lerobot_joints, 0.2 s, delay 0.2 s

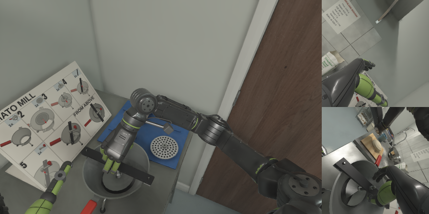R joints 68 33 -43 92 91 -88 -54, 513 -104 151, 27 7 -96, -17 99 3, 43, tips 17 18 125, 24 76 125, 6 76 125, -10 40 66, -21 39 60. L joints 58 30 -30 135 9 -78 132, 496 97 414, 64 -76 12, -75 -65 -10, 96, tips 15 12 123, 21 -106 124, 4 -106 125, -13 -107 122, -28 -104 102. Torso joints 429. Camera 239 135 727, 35 -64 -68, -84 -54 7
{"right_j1.pos": 67.6, "right_j2.pos": 32.8, "right_j3.pos": -42.8, "right_j4.pos": 91.8, "right_j5.pos": 91.2, "right_j6.pos": -87.6, "right_j7.pos": -53.9, "right_grip.pos": 45, "right_thumb_x.pos": 16.8, "right_thumb_y.pos": 17.7, "right_thumb_z.pos": 124.6, "right_index_x.pos": 23.9, "right_index_y.pos": 75.9, "right_index_z.pos": 125.0, "right_middle_x.pos": 6.4, "right_middle_y.pos": 76.0, "right_middle_z.pos": 124.9, "right_ring_x.pos": -9.9, "right_ring_y.pos": 40.0, "right_ring_z.pos": 66.1, "right_little_x.pos": -21.2, "right_little_y.pos": 38.6, "right_little_z.pos": 60.0, "left_j1.pos": 58.0, "left_j2.pos": 29.9, "left_j3.pos": -29.9, "left_j4.pos": 135.1, "left_j5.pos": 9.2, "left_j6.pos": -77.7, "left_j7.pos": 131.5, "left_grip.pos": 100, "left_thumb_x.pos": 15.0, "left_thumb_y.pos": 12.0, "left_thumb_z.pos": 123.1, "left_index_x.pos": 21.1, "left_index_y.pos": -105.6, "left_index_z.pos": 124.2, "left_middle_x.pos": 4.0, "left_middle_y.pos": -106.2, "left_middle_z.pos": 125.3, "left_ring_x.pos": -12.6, "left_ring_y.pos": -106.9, "left_ring_z.pos": 121.5, "left_little_x.pos": -28.2, "left_little_y.pos": -104.4, "left_little_z.pos": 102.2, "t1.pos": 429.0}

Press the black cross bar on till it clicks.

{"right_j1.pos": 65.8, "right_j2.pos": 33.3, "right_j3.pos": -43.3, "right_j4.pos": 92.4, "right_j5.pos": 89.9, "right_j6.pos": -86.2, "right_j7.pos": -55.0, "right_grip.pos": 45, "right_thumb_x.pos": 15.3, "right_thumb_y.pos": 17.7, "right_thumb_z.pos": 124.4, "right_index_x.pos": 23.8, "right_index_y.pos": 76.4, "right_index_z.pos": 125.0, "right_middle_x.pos": 6.4, "right_middle_y.pos": 75.9, "right_middle_z.pos": 124.9, "right_ring_x.pos": -9.9, "right_ring_y.pos": 40.0, "right_ring_z.pos": 65.5, "right_little_x.pos": -20.9, "right_little_y.pos": 38.6, "right_little_z.pos": 60.0, "left_j1.pos": 58.0, "left_j2.pos": 29.9, "left_j3.pos": -29.9, "left_j4.pos": 135.1, "left_j5.pos": 9.2, "left_j6.pos": -77.6, "left_j7.pos": 131.5, "left_grip.pos": 100, "left_thumb_x.pos": 15.0, "left_thumb_y.pos": 12.0, "left_thumb_z.pos": 123.1, "left_index_x.pos": 21.1, "left_index_y.pos": -105.6, "left_index_z.pos": 124.2, "left_middle_x.pos": 4.0, "left_middle_y.pos": -106.2, "left_middle_z.pos": 125.3, "left_ring_x.pos": -12.6, "left_ring_y.pos": -106.9, "left_ring_z.pos": 121.5, "left_little_x.pos": -28.2, "left_little_y.pos": -104.4, "left_little_z.pos": 102.2, "t1.pos": 429.1}
